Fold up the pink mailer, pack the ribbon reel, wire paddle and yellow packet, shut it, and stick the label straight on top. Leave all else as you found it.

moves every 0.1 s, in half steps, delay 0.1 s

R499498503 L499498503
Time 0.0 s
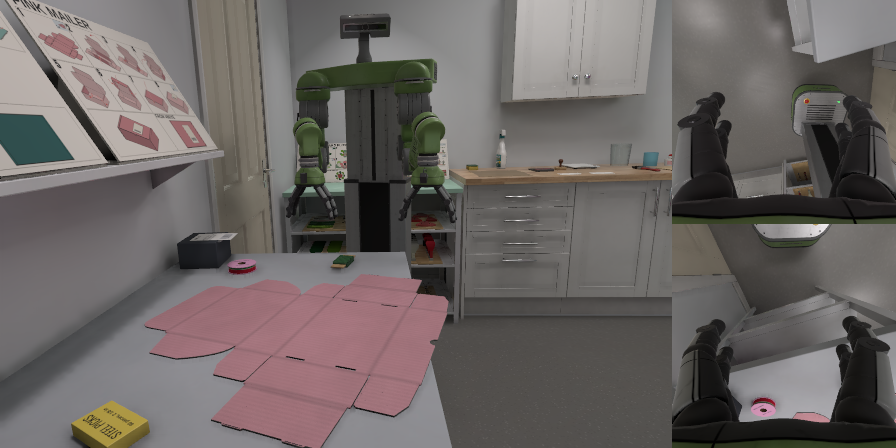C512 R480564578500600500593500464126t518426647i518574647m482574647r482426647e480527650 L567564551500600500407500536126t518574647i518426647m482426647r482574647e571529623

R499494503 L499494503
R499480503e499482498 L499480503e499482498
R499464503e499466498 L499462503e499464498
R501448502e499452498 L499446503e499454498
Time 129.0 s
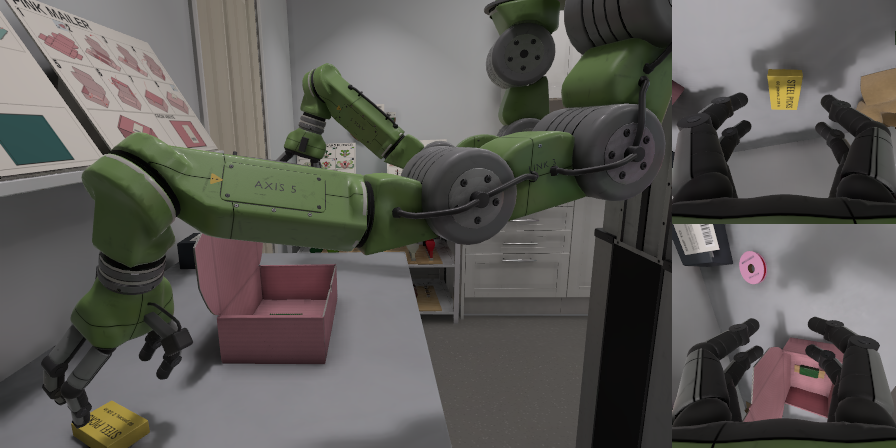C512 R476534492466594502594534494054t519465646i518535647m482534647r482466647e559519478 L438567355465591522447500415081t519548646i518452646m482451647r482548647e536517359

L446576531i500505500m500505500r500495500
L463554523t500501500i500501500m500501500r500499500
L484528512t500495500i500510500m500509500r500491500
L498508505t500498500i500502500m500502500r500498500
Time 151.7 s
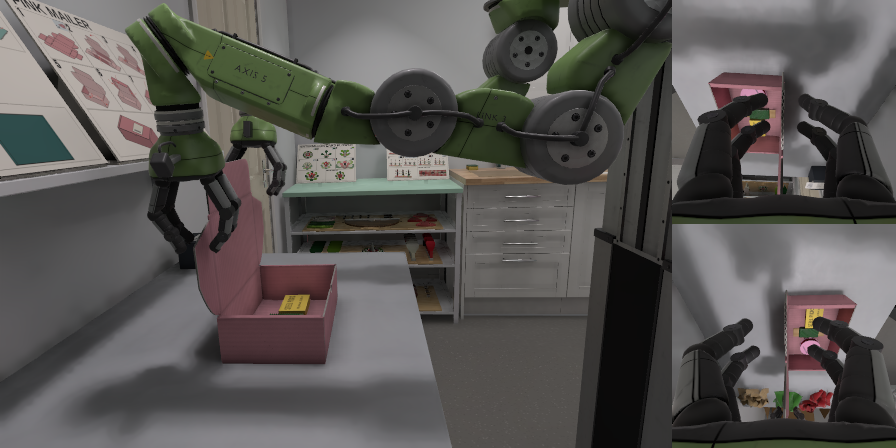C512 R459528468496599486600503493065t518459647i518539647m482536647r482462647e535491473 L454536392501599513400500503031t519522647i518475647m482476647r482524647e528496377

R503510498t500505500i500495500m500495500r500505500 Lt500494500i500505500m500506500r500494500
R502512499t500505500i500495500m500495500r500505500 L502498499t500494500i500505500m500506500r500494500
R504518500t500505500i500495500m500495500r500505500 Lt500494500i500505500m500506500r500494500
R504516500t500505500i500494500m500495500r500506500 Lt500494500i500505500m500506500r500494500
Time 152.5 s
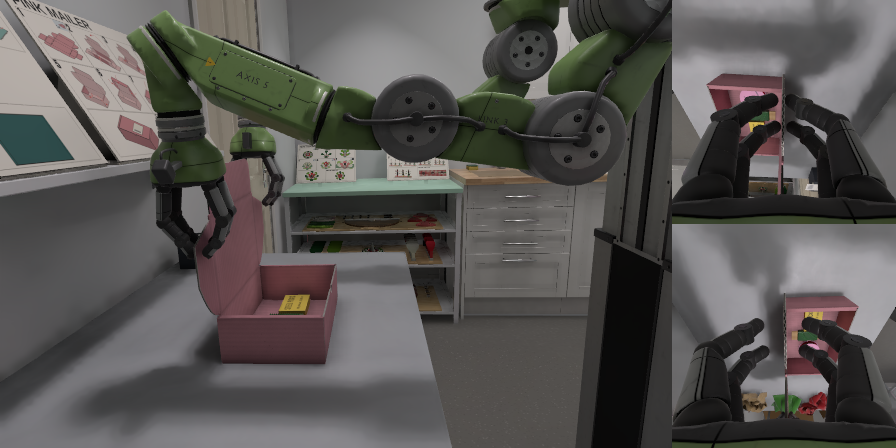C512 R459534468499599486600500493039t518472647i518527647m482525647r482474647e534494473 L454537392501599513400500504005t519507647i518486647m482490647r482510647e528497377

R503510498t500506500i500494500m500495500r500506500 L503500501i500506500m500501499
Rt500506500i500494500m500495500r500506500 Lt500498499i500501500m500503499r500498499
R502500499t500506500i500494500m500495500r500506500 Lt500488495i500512494m500516493r500486493
R503500501t500506500i500494500m500495500r500506500 Lt500480489i500524486m500528484r500474484
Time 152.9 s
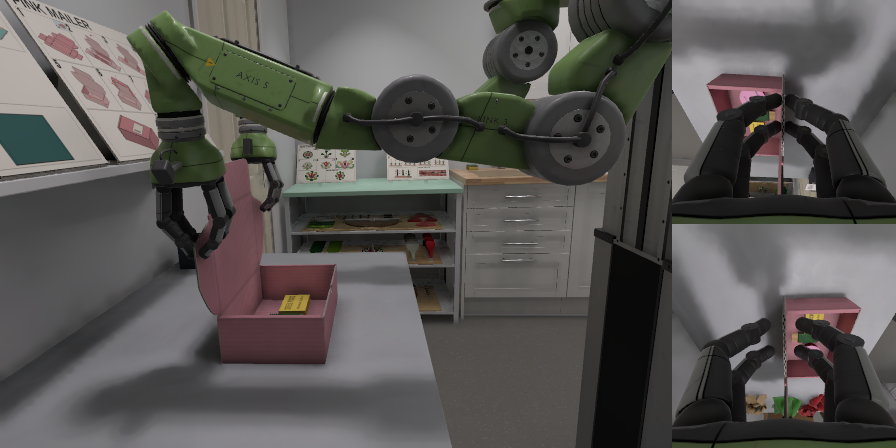C512 R459537468499599486600500493025t518479647i518520647m482519647r482481647e534496473 L454537392501599513400500504001t519507647i518490647m482491647r482507647e528497377

Rt500506500i500494500m500495500r500506500 Lt500475485i500533479m500536476r500466477
Rt500506500i500494500m500495500r500506500
R503500501t500506500i500494500m500495500r500506500 L502498499
Rt500506500i500494500m500494500r500506500 Lm500535477
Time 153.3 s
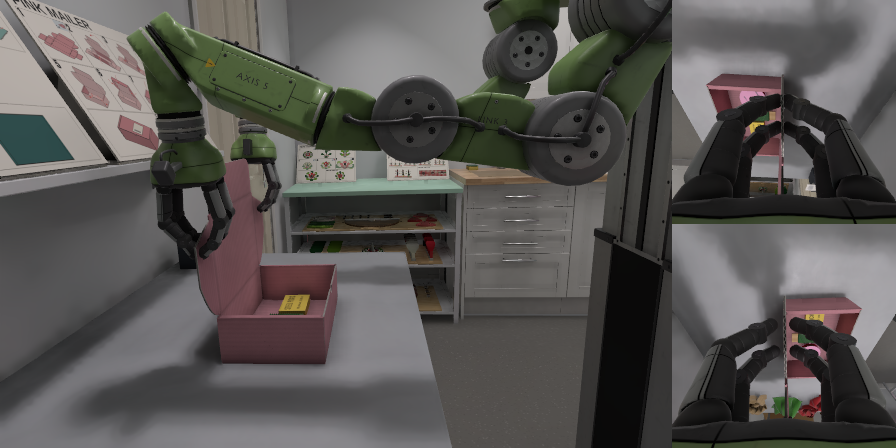C512 R459537468499599486600500493010t518487647i518513647m482513647r482488647e534496473 L454537392501599513400500504000t519504646i518491646m482492646r482505646e528497377

Rt500506500i500494500m500494500r500506500
R503500498t500505500i500494500m500494500 L504500500
Rt500505497i500492496m500493496r500508496
Rt500513492i500479488m500480489r500521488
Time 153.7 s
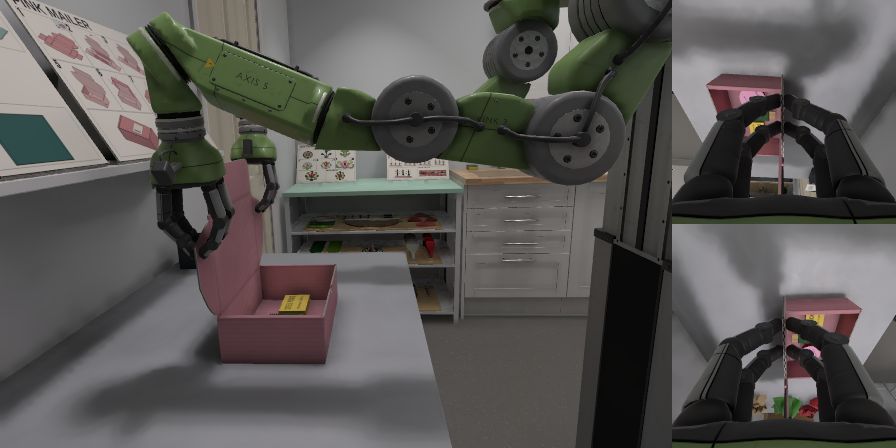C512 R459537468499599486600500493000t518493648i518509648m482509648r482493648e534496473 L454537392501599513400500504000t519504646i518491646m482493646r482505646e528497377

Rt500521487i500468479m500469480r500531479
R504500500500502500500t500523486i500466477m500467478r500534477 L503500501502496499500
R509500500500518500500r500533478 L507500501500480500500
R514498497500538500500i500467478m500468479 L514500501500462500500
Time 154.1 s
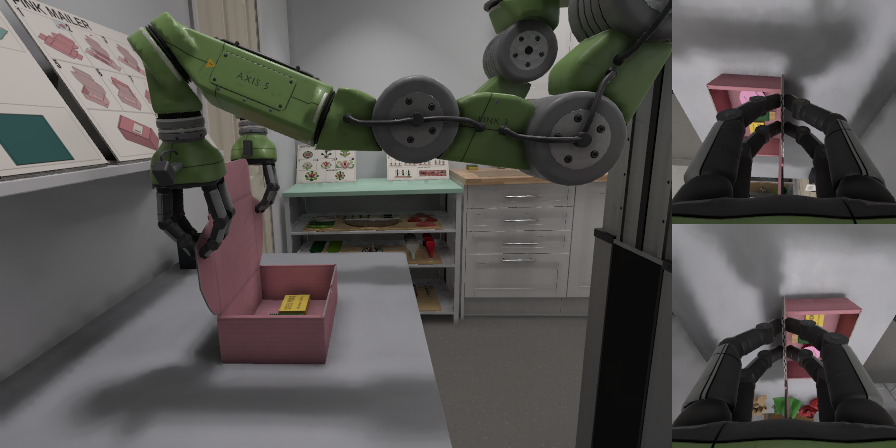C512 R459537468499599486600500493000t518494646i518507646m482507646r482495646e535496473 L454537392501599513400500503000t519504646i518491646m482492646r482505646e528497377

R522498494500558500500 L523500503500442500500
R525498491500572500500 L526500506500428500500
R526498485500582500500 L526500510501420502500
R524498482500584500500 L526500513501416502500
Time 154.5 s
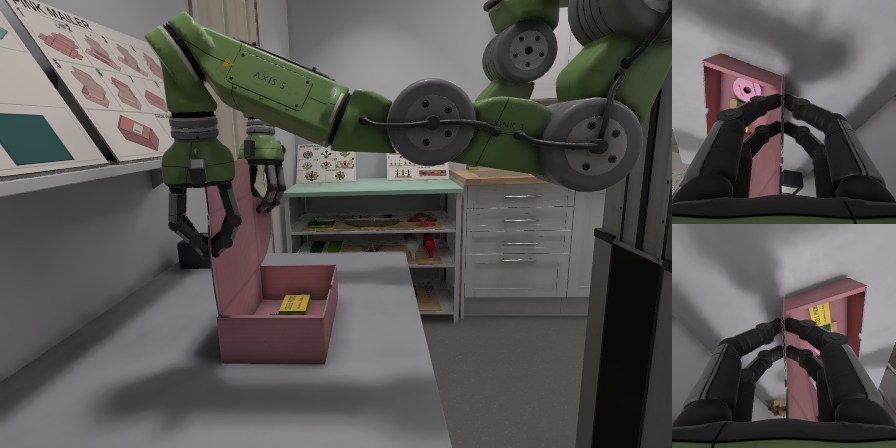C512 R462537467494599487590500457000t518494646i518506646m482507646r482495646e540498472 L458537392496599513406500467000t519504646i518492646m482492647r482505646e534499377

R520500479500586500500 L522502518500416500500
R517500477500586500500 L518502520500416500500i500532479r500468479
R513500474499586498500 L516502523500416500500
R509500472500584500500 L514502524500416500500
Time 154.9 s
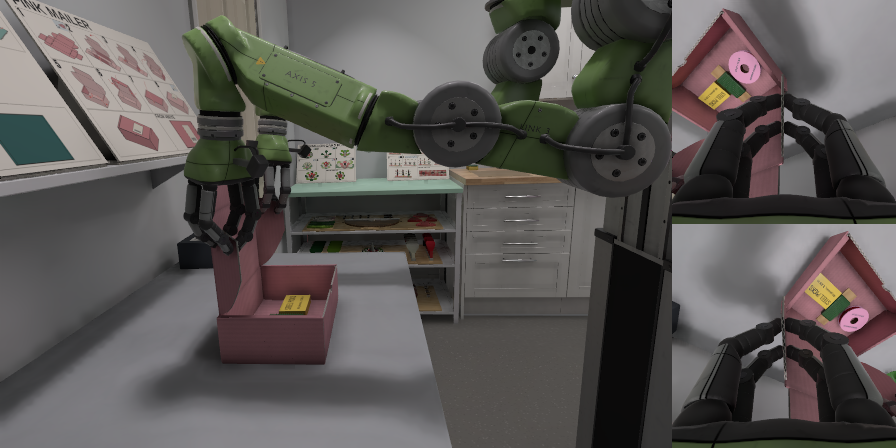C512 R467537464488599494550500414000t518494646i518506646m482507646r482495646e548498469 L462537395489599508439500421000t519504646i518492646m482492647r482505646e541499379

R506500474499580503500e506504483 L511502524501420502500
R507502475498570505500e509520483 L512504521503428505500e514512513
R514504480498550513500 L517506513503448514500
R524508486498530522500 L525510507503470521500
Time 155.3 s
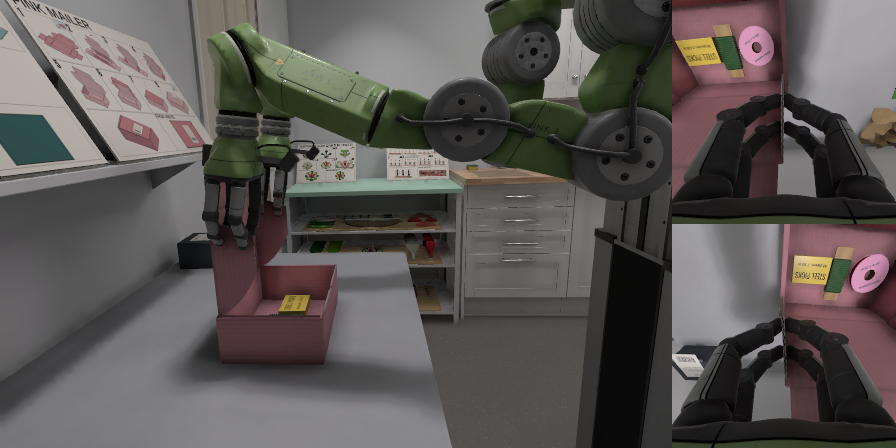C512 R468537459485599501497500400000t518494646i518506646m482507646r482495646e551499466 L464537400485599501490500401000t519504646i518492646m482492646r482505646e545499382

R540518489501512534500 L539518501504488535500
R552526494502502545500 L551528496504498544500
R559534494505498550500 L557536495504502551500
R554540495504496553500 L554542495503504554500
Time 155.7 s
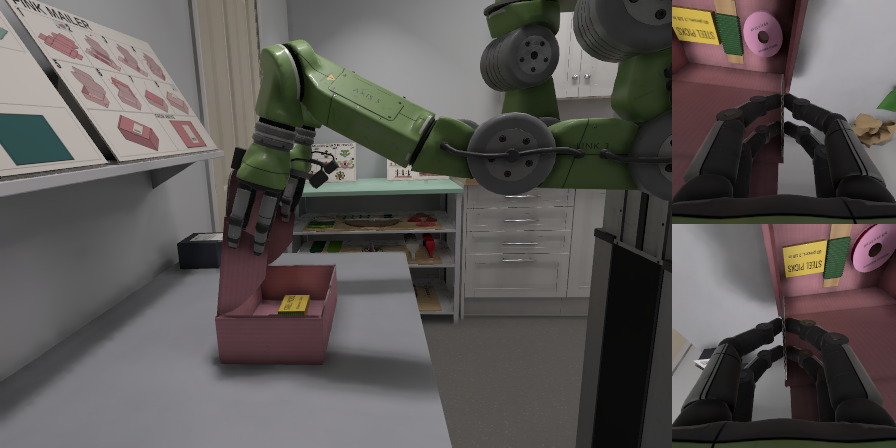C512 R474540457464593503484497401000t518494646i518507646m482507646r482495646e568511466 L470540400464593501503502400000t519504646i518492646m482493646r482505646e561510380

R548546496505496554500 L548548496502504556500
R543552499505496554500 L544552496502502556500
R538556499508496555500 L538556494501502555500
R534556499508498555500 L534558495501502555500
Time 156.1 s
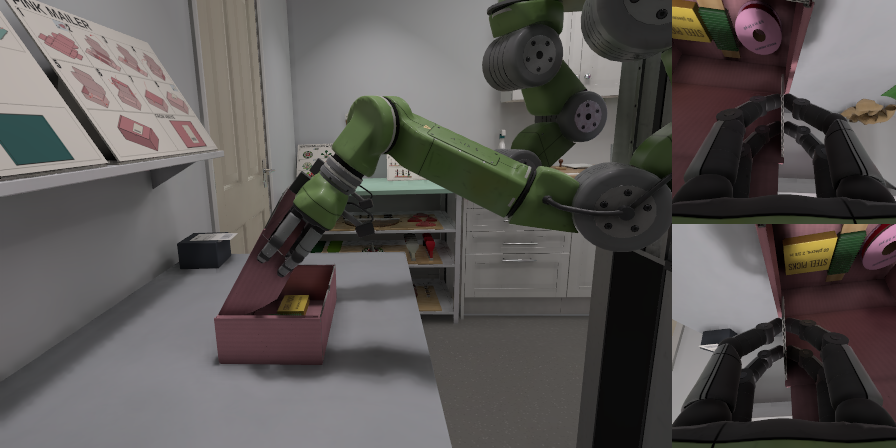C512 R484548457433574505487495401000t518494646i518507646m482507646r482495646e597526470 L480548400432574503500505400000t519504646i518492646m482493646r482505646e590526371

R530556499506498552500 L528556496500502553500
R523550501505498545500 L523550496501504546500
R513532499505498529500 L513532499501504530500
R506514499
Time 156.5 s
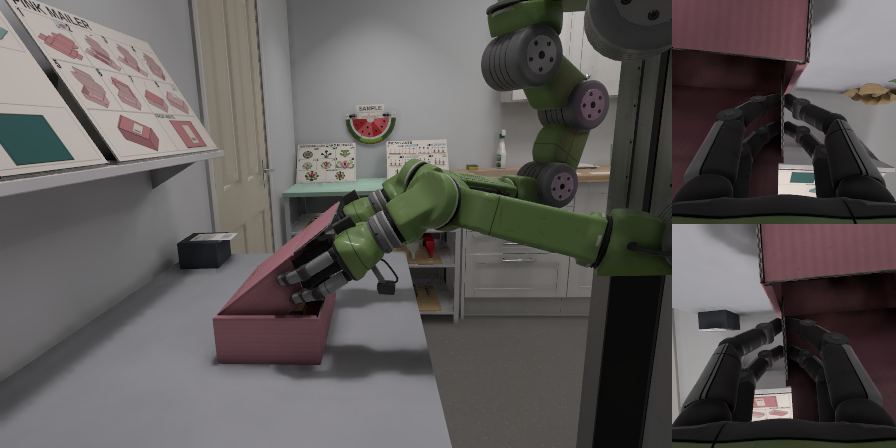C512 R489557457411546507490495401000t518494646i518506646m482508646r482495646e617533477 L485558399411546505497505400000t519504646i518492646m482492647r482505646e609533361

L501502502
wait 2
L500500500t500482490i500525485m500527484r500475485
R500500500 L501500497t500494497i500509496m500510496r500491496
Re500498500 Lt500501500i500499500m500499500r500501500e502510499
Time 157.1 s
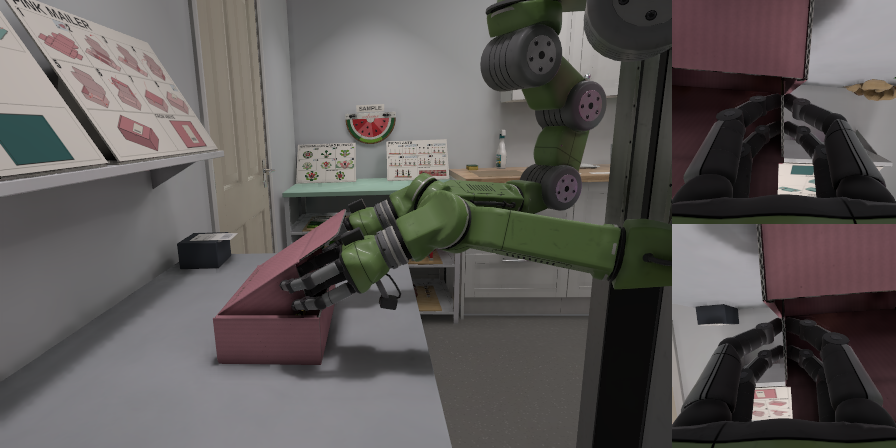C512 R490559457409541507490496401000t518494646i518507646m482507646r482495646e619534478 L486559399409541506496505400000t519504646i518492646m482493647r482505646e611534360

L501500497t500501500i500499500
Lt500501500i500498500m500499500r500502500
L504498495t500501500i500498500m500499500r500502500
L528482496494504497500t500506499i500495500m500496499r500506500
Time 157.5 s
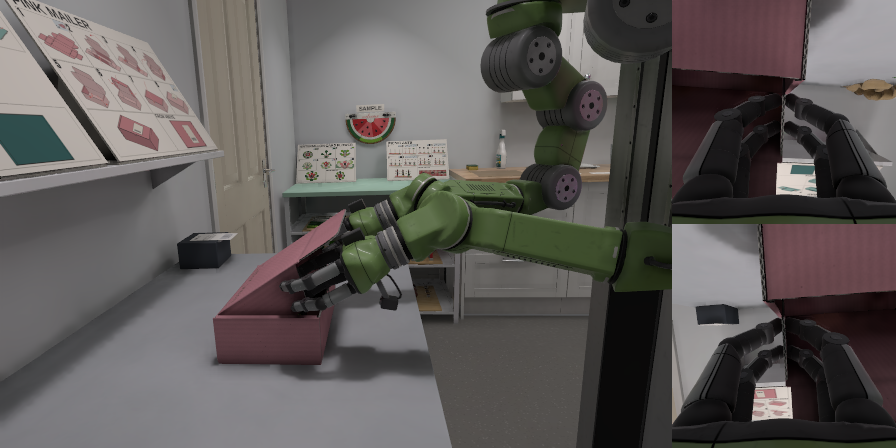C512 R490559457409541507490496401000t518494646i518507646m482508646r482495646e619534478 L486559398409541506496505400001t519507647i518490646m482490647r482507647e611535360

L553466493490506494500t500513499i500489500m500489499r500511500
L569462488493506492500t500518499i500484500m500485499r500516500
L566470479494502490500t500518500i500481500m500483500r500518500
L544480457484500488500t500516500i500481500m500482500r500519500
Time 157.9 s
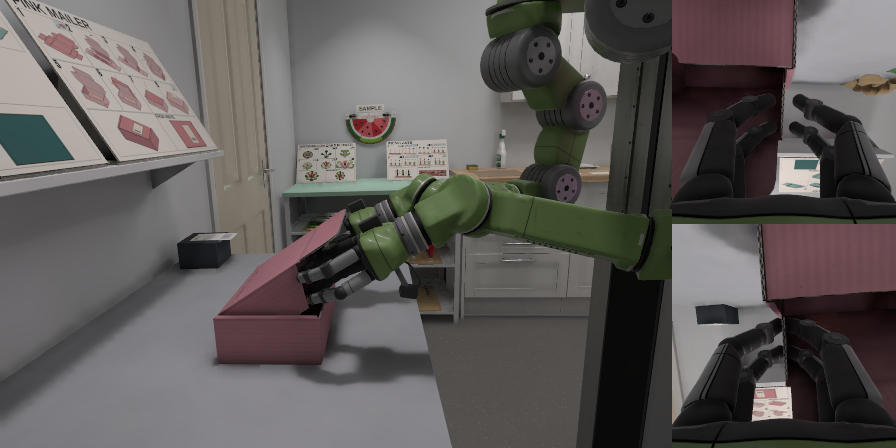C512 R490559457409541507491496401000t518494646i518507646m482508646r482495646e619534478 L495554397411545507493500400024t519520646i518480646m482481646r482517646e618530355

L515490434472498484500t500516500i500481500m500482500r500519500
L489496424462498473500t500517500i500481500m500482500r500519500
L471496429459498464500t500517500i500481500m500482500r500519500
L455494445465502455500t500517500i500482500m500482500r500518500
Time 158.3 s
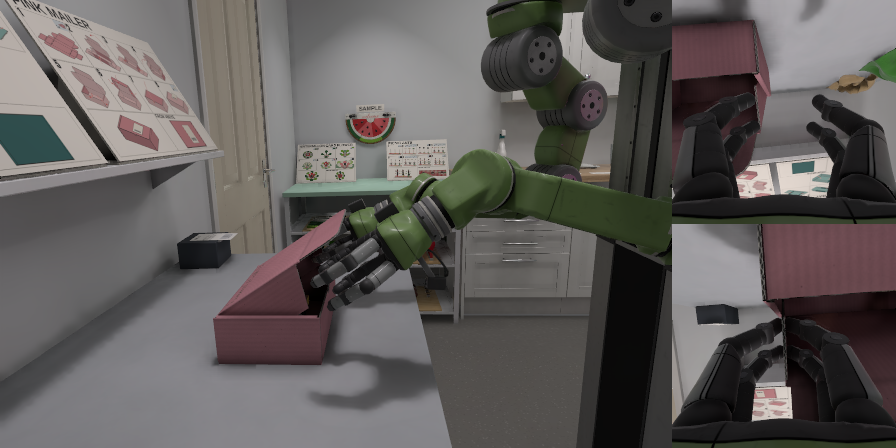C512 R490559456409541507490496401000t518494646i518507646m482508646r482495646e619534478 L500552385417556498492485401068t519541646i518457646m482459647r482540647e622528358

L444488463475506448500i500489500m500488500
L436480481485510444500i500496500
L434478494493512442500
L434478501497512442500i500501500
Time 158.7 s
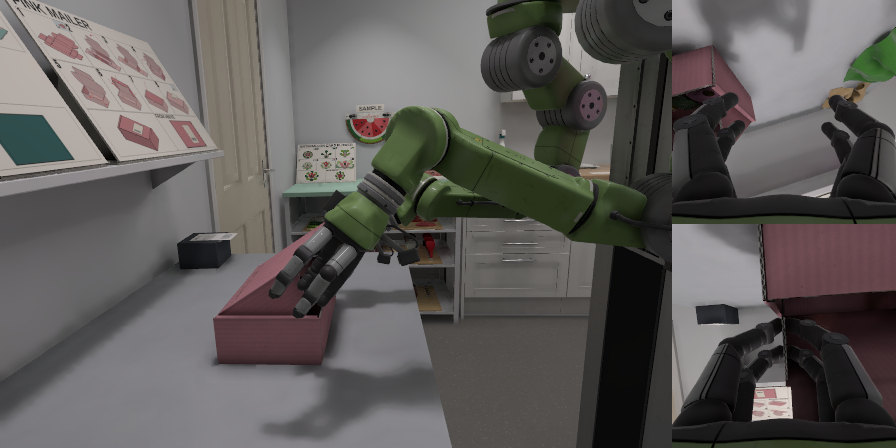C512 R490559456409541507490496401000t518494646i518507646m482508646r482495646e619534478 L490551376440579488480471407101t519558646i518441647m482443647r482557647e598527370

L435480502500512443500
L433482508507514443500
L432486513519516448500
L434492521533514461500
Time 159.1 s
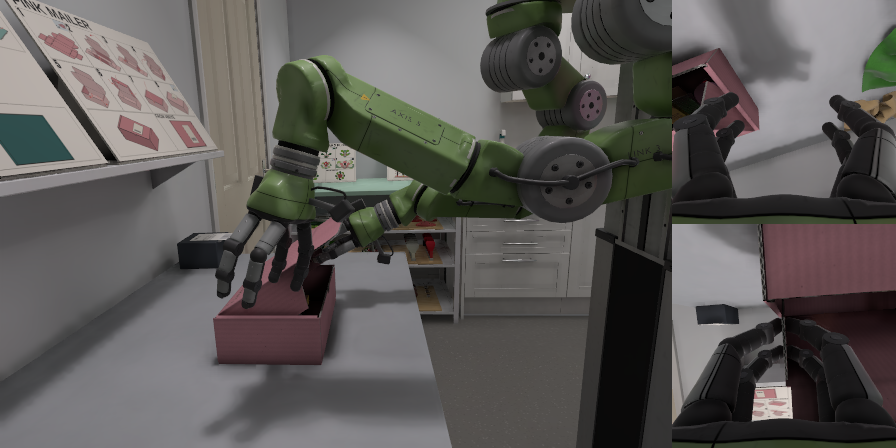C512 R490559457409541507490496401000t518494646i518507646m482508646r482495646e619534478 L477547377475596493462483409101t519558646i518442647m482442647r482557647e564513374

L441500526547512473500
L451504530556510485500
L456508532560508492500
L458510535561506493500
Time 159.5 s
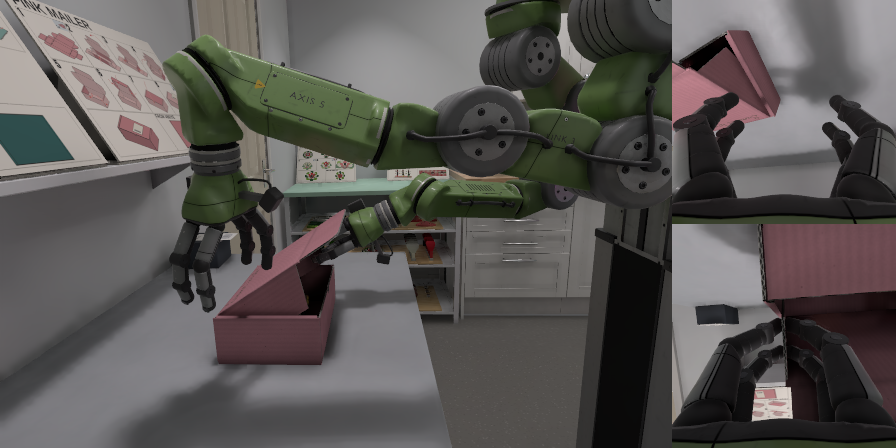C512 R490559457409541507491496401000t518494646i518506646m482508646r482495646e619534478 L465546383497597523453519414101t519558646i518442647m482442647r482557647e542501370

L458514535562504495500
L458516540562504495500
L458522544559504494500
L469538563546504497500
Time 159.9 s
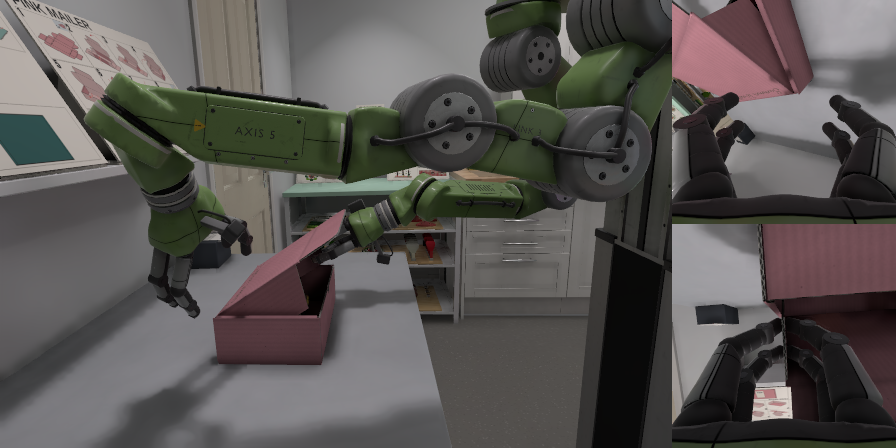C512 R490559456409541507490496401000t518494646i518506646m482508646r482495646e619534478 L456548391503579561451554432101t519558646i518442647m482442647r482557647e530499363

L483554576531500498500
L497546559516500500500
L501522527
hold
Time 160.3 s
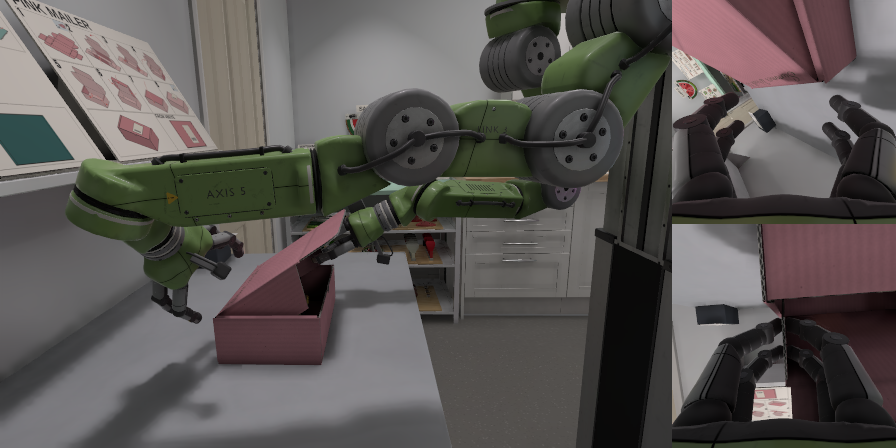C512 R490559456409541507490496401000t518494646i518507646m482508646r482495646e619534479 L451555404507562578451570448101t519558646i518442647m482442647r482557647e523502364

L505504502500498500500
L503502501
hold
hold
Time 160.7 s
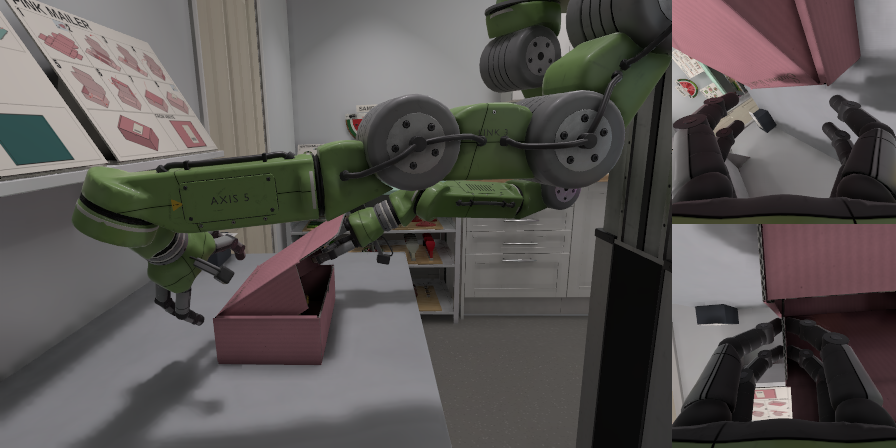C512 R490559456409541507490496401000t518494646i518507646m482508646r482495646e619534478 L451556405506562578451570448101t519558646i518442647m482442647r482557647e523503364

hold
L501500502
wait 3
Rt500513494i500481490m500480490r500519490 L507508512500498500500e503514505
R501500502t500501499i500498499m500498499r500502499e499502498 L509518525e510532510
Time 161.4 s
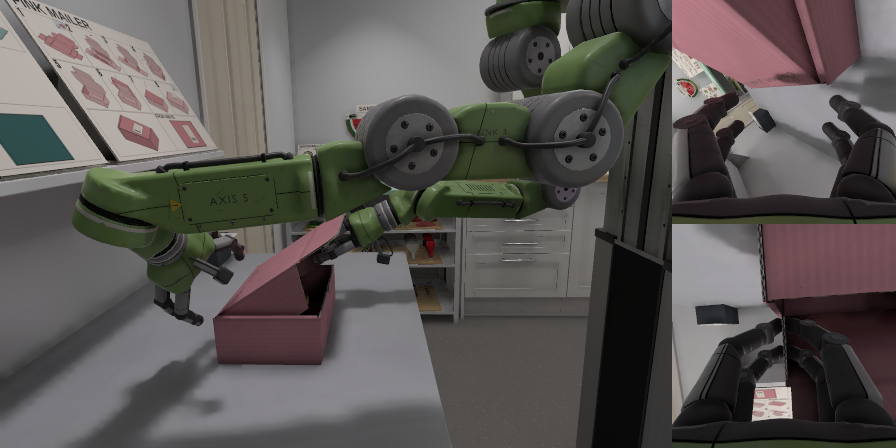C512 R490559456409541507490496401000t518494646i518507646m482508646r482495646e619534478 L451556405506562578451570448101t519558646i518442647m482442647r482557647e523503364

R502500503t500499500i500501500m500501500r500499500 L512526530501496497500
R500500504t500499500i500501500m500501500r500499500 L512524530
R500500504t500499500i500502500m500501500r500498500 L511524531501496497500
R506496503500498500500t500498500i500502500m500501500r500498500 L510522529501496497500
